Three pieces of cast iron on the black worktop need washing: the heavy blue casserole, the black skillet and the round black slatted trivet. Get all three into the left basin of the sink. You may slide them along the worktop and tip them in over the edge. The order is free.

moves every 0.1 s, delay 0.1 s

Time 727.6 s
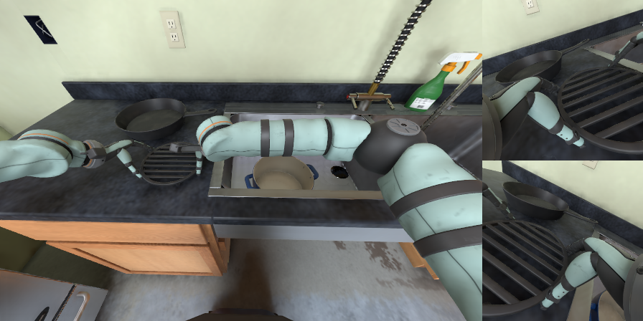C546 R467587335460592501493496600081t509487602i517592603m503589605e560543297 L428587332550586508507506400080t510512602i516408603m503410605e370528245

R534492502t520513503 L545492504t515493501i507514504
R539496504t520514503i507490503 L551496506i507515505
R541497505 L553498507t514494501
R541497505t520515503i506489504 L554498507t514496500i507517505e524499542
R541497505e534498488 L554497506t513496500i507517505e527500542
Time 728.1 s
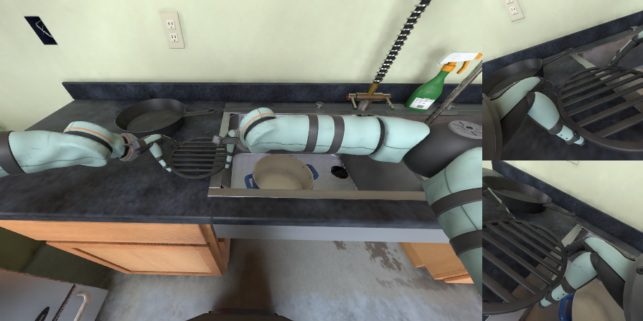C546 R493586339460592501493496600081t511487602i518591603m503589605e581543292 L454586337550586509507506400080t510511602i517408603m503410605e377528262

R541497505t520516503e532497486 L554497506500501500500i507518505
R541497505i506488504 L554498506t512496501
R541497505t520517503 L554498506t511496501i507519505
R541497505t520518504 L554499506t510496501
R541497506t519519504 L554498505i506519505
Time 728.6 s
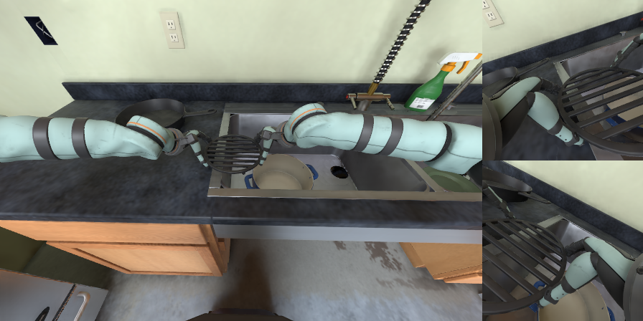C546 R516586343460592501493496600081t513486602i518590604m503589605e600543282 L476586341550586509508505400080t509510602i518409603m503410605e392530281

R540497506t519520504i506489503 L554498505i506520505e545502531
R540497506t518522504 L554499505
R540500506i506489503 L553502505i506521505
R538504506t518523504 L552506505
R534511505 L548513504i506521505
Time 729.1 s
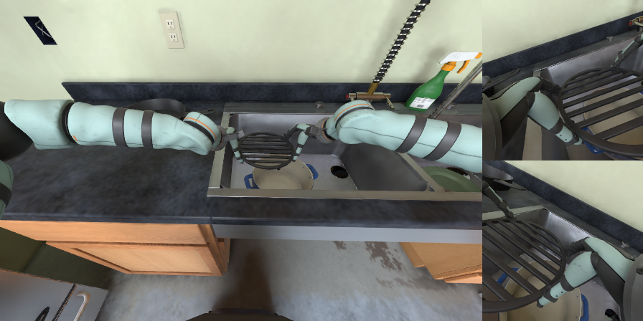C546 R541588348460592501493496600081t514487602i518590604m503589605e612543270 L502588346550586509508506400080t508510602i518409603m503410605e414532294

R528518504t517523504 L542520503i506522505e541517515
R519529504 L534527502
R511539503t517524504i505488504e499518502 L526532501i506522505
R504542501 L519533499
R500541500t517524504i505487504 L515531497i506523505
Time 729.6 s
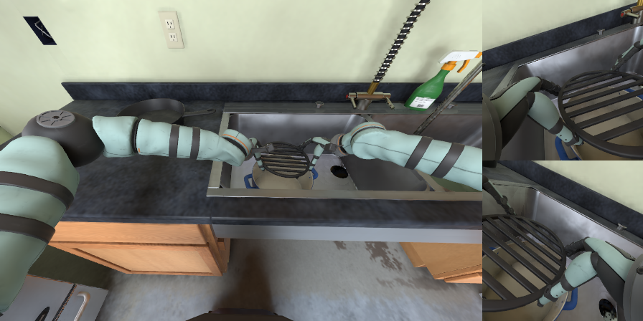C546 R555607350460592500493497600081t513488603i518589604m503589605e615551267 L515603349550586509508506400080t510509602i517411604m503410605e428544299

R497536500 L513528496
R497528501t520522503i498505499 L510523495
R501515501i496510497 L507514495t501498500
R509501502t521519502i496510497 Lt500498500
R513493502t521517502 L501500494t498499500i506520504
